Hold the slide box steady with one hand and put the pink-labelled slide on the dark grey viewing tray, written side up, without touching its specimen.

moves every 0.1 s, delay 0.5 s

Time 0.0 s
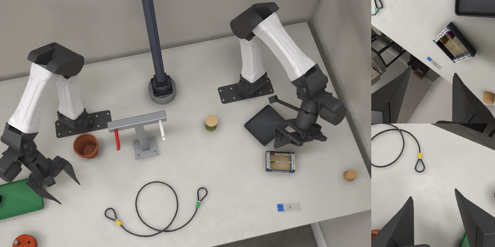C568 R412797316546578457441491420075 L577795353483577438584544532075

hold
R502497499499499501500
R505492497497496504495
R512483493494492508500
R520473489490487512493
R530463486486482516500
R539456484484478519493
R546453485482475521500
R550453487482475522492
R551455490481476522500
R552456492480476522492
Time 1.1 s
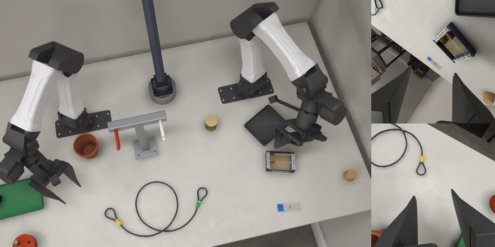C568 R416792314544579457449482416063 L577795353483577438584544532075

R553458496480476522500
R554459499480476522491
R556461503479476523500
R556464506478476523492
R555468510478477522500
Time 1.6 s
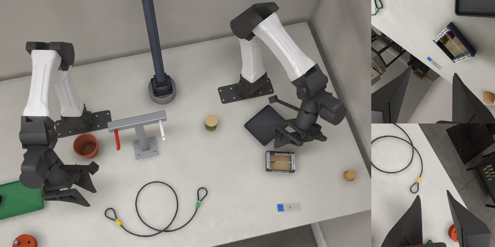C568 R437773307536579450494449414048 L577795353483577438584544532075

R554472512478478522492
R556475513477478522500
R556479514477478522494
R555485516477478522500
R552489516476479522500 L500500500500500500495
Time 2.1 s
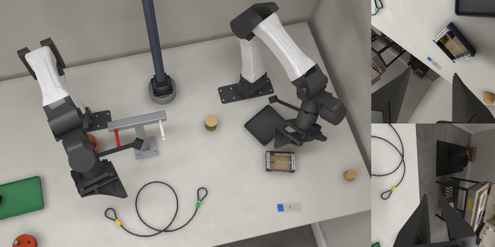C568 R462754306532571437544430443023 L577795353483577438584544532075

R549493516476479523500 L502500500500499500500
R546496516477480523492 L504500499501496501489
R543503516477481525500 L506499499501493503500
R538512516478481526500 L508498498502490504494
R535516516479481527500 L509498497502488505500
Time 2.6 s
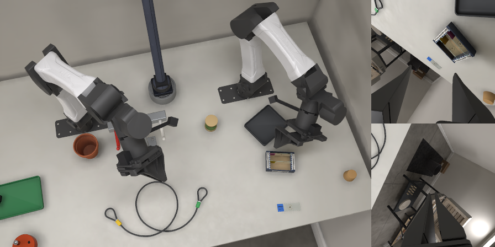C568 R487743313534558426580440490008 L577795353483577438584544532075

R533517515479482527500 L509497496503486505493
R531521515479482528500 L510497497503485506500
R529525516479482529500 L511496497503484506494
R527529517479482530500 L511497497503483506500
R525529518479483529500 L510498498503484507494
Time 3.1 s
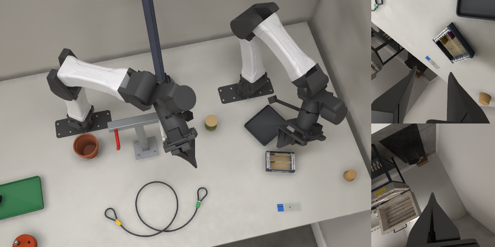C568 R507744320539545420592480534000 L578795353485577439580546538058

R525530518479483530500 L509498499503483507500
R525530518480483530500 L510498499504483507494
R525531519480483530500 L509498499504483507500
R524534521481483530500 L509498499504483508493
R525536523481484529500 L509498499504483508500
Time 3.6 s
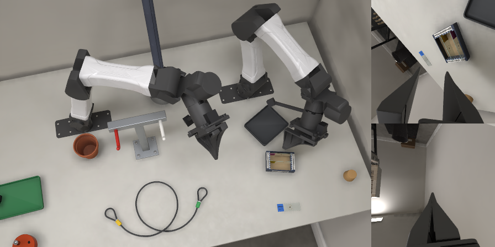C568 R520752328546537419575533557000 L580795352490579440564551557045

R528537525483485528500 L509498499504483508494
R530541527485486527500 L509498499505483507500
R530545527488488525500 L509498500505483507494
R533541525491491519500 L509499500504483508500
R534533522494494513500 L507501502504484508500
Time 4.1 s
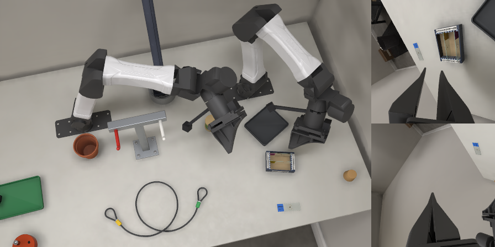C568 R531763336552534422532577555000 L583794352494582442541554573026

R533526518496497507500 L505502504503486507500
R531523515497499504500 L503501506502487507500
R528524511 L502502508502488507500
R526527509 L499504509502489507500
R523531507498500502500 L498506509502491507500
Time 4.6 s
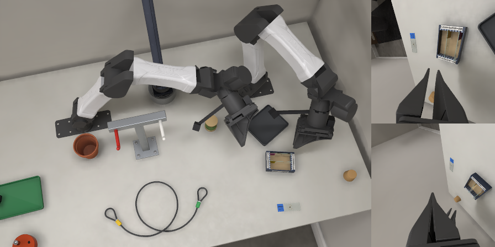C568 R544782348554540426487591540000 L586794352498585447514553584014

R520531506498500502500 L497508508503493507500
R517532502 L499507507504495506500
R516531496500501502500 L501505506505498505500
R513530492 L501507505508501504500
R510527489501501501500 L500507503509504504500
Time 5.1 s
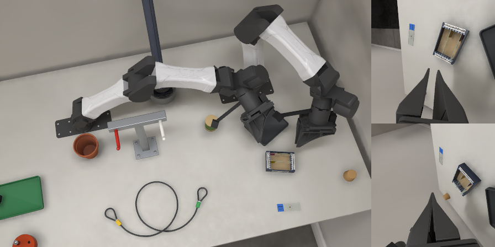C568 R559791354554540426482591537000 L587795354499586449493551586014

R506522486 L499507501511506503500
R504518485502501500500 L497508501512507504500
R502515488 L495509500513509504500
L493510500514509504500
L491510498515509504500
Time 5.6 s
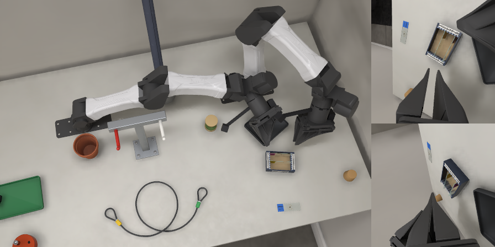C568 R567804354553541426480591536000 L587798356495589454485544588014

L489509497516508504500
R500515499 L489508496516508504500
L489507496515507503500
L491506497512506502500
L493504497508504500500
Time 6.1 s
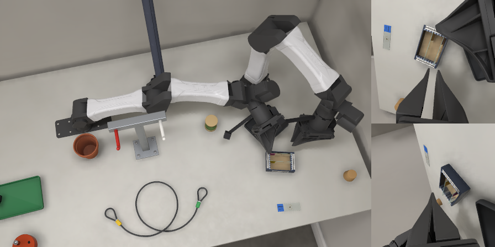C568 R568806349553541426483591538000 L585802357485595473492526596014

L496502498505503500500
hold
L500501499502500500500
hold
hold
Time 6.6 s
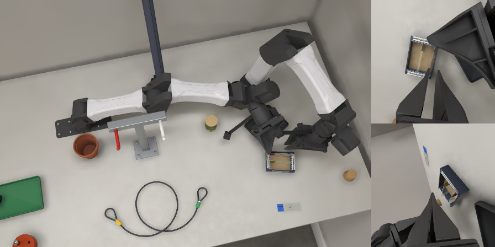C568 R568807349553541426483591538000 L580806356477597497502504600014

R501513502500498503500 L499503499502500499500
R502515507500497504500 L497508500503500499500
R502517505500496507500 L493513500505499498500
R502518502499495509500 L488518500506499497500
R502520498498494511500 L486520500507499497500
R499526497498494513500 L487521500507499497500
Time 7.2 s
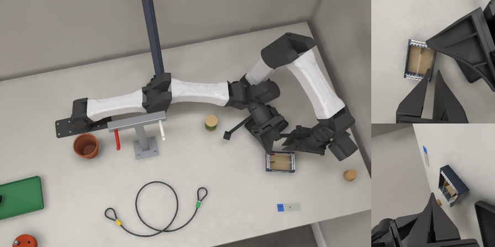C568 R568807349553541426483591538000 L579806355477597501505500600014

R498526495499495513500 L490518500506499497500
R497521494499496510500 L494513501
R498514494 L497509501
hold
hold
